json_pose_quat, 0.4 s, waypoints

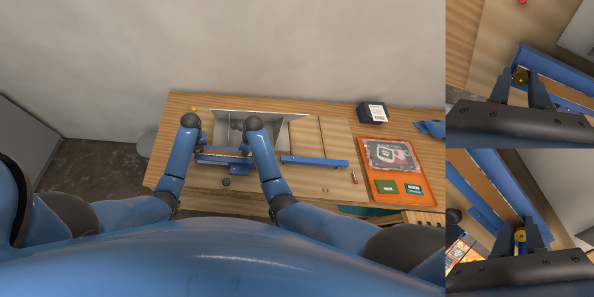R 506 -71 906, 0 1 -100, 90 -44 0, 23. L 498 163 904, 0 0 -100, 25 -97 0, 32. Base. Camera 95 8 1711, 46 4 -89, 9 -100 0
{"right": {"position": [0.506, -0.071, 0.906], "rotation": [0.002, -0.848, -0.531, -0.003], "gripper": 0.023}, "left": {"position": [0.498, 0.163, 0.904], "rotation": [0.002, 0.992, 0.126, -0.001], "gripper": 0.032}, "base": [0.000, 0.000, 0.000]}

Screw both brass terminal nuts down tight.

{"right": {"position": [0.506, -0.077, 0.906], "rotation": [0.000, -0.906, -0.424, 0.001], "gripper": 0.014}, "left": {"position": [0.499, 0.161, 0.905], "rotation": [0.001, 0.992, 0.128, 0.002]}, "base": [0.000, -0.001, -0.001]}
